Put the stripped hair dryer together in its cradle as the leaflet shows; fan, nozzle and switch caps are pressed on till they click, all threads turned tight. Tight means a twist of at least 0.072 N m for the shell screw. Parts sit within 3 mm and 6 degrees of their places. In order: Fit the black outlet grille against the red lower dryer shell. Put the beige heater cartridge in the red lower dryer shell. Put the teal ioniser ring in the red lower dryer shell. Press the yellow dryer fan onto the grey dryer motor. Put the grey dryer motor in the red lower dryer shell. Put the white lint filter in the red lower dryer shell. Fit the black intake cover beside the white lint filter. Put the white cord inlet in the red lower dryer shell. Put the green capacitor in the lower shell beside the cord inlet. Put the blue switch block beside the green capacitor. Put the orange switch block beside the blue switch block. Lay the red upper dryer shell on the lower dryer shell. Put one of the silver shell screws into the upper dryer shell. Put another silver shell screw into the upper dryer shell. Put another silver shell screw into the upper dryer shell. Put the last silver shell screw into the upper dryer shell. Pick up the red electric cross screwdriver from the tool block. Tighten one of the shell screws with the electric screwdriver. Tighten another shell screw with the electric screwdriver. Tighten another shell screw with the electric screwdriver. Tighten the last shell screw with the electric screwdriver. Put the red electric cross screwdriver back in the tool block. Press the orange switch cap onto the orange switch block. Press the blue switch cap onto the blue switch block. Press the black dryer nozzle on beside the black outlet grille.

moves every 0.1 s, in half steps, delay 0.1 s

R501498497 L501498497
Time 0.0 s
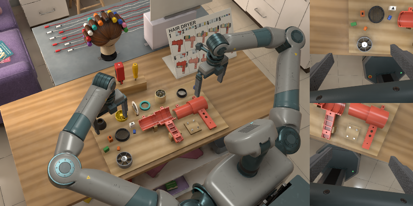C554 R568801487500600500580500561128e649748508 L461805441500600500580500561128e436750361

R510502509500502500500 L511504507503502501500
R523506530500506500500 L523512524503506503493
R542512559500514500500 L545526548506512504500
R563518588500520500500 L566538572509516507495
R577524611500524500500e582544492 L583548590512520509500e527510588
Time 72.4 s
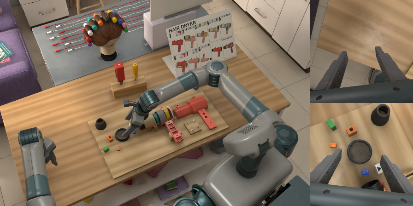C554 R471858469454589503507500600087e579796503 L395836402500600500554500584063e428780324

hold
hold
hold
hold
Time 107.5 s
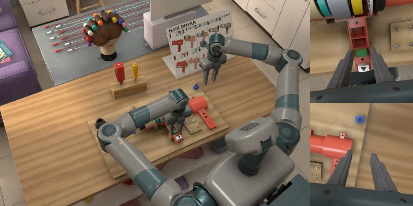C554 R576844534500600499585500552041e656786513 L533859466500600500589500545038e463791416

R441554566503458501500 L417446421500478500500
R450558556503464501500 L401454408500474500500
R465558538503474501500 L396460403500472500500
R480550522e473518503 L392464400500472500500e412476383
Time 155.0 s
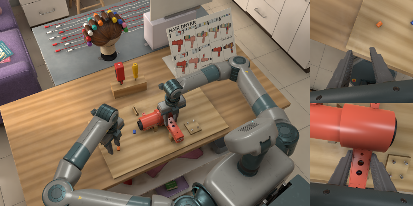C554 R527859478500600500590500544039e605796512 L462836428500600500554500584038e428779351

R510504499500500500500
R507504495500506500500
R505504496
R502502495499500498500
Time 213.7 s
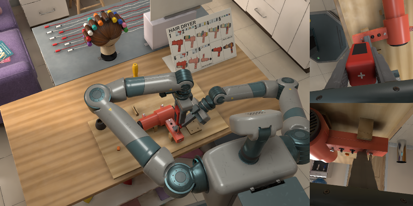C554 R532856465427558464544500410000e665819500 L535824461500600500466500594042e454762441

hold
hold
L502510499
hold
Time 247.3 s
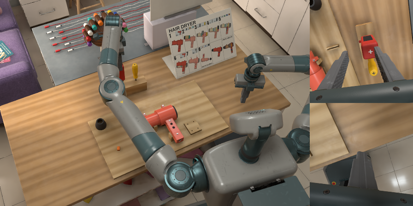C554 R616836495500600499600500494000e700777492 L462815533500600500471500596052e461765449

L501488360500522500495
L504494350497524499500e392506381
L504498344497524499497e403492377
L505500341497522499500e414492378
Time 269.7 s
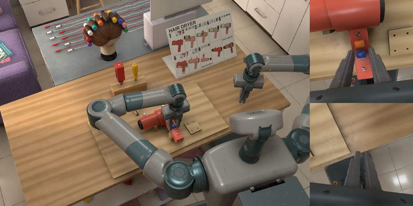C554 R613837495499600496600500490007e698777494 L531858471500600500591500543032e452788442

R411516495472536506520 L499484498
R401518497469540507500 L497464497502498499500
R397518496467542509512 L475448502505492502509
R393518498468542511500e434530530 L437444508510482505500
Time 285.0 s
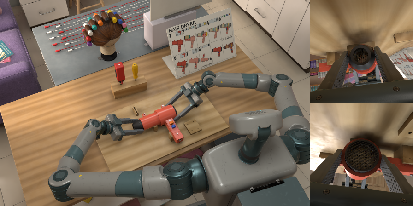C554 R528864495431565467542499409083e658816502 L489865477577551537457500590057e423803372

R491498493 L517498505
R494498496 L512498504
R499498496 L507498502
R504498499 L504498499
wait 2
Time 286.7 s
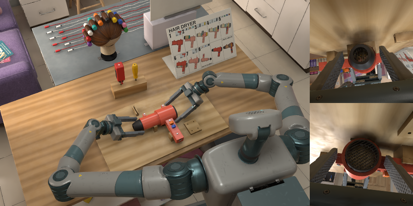C554 R528863495431564468542500409106e659816502 L488864477578550537457500590080e423803371

R538442516 L461450480
R549420519 L450430473
R552398520e543440508 L448406472
R547384519 L453390474
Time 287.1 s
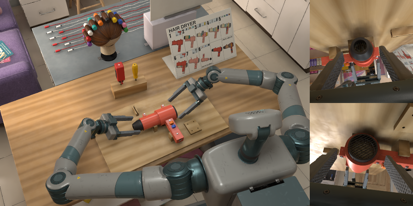C554 R534853498430564468542500409106e665810503 L482856473578550537457500590080e422799366

R539378514 L463384479
R529382511 L471386485
R522400507 L481404490
R517424505 L487426492
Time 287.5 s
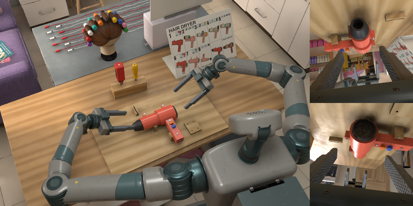C554 R539836500431564468542500409106e669800504 L476839471578551537457500590080e422793361

R511450502 L494454494
hold
L501488497
hold
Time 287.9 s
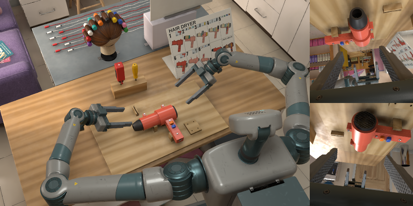C554 R540830501431564468542500409106e670797504 L475834470578550537457500590080e422791360

hold
hold
hold
hold
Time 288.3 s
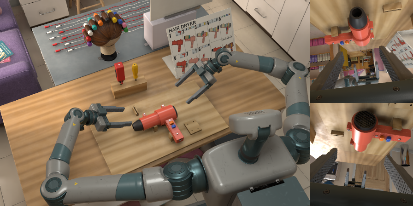C554 R540830501431564468542500409106e670797504 L475834470578550537457500590080e422791360

hold
hold
hold
hold
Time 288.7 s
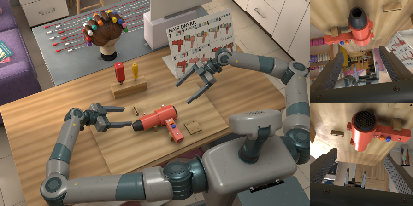C554 R540830501431564468542500409106e670797504 L475834470578550537457500590080e422791360

done
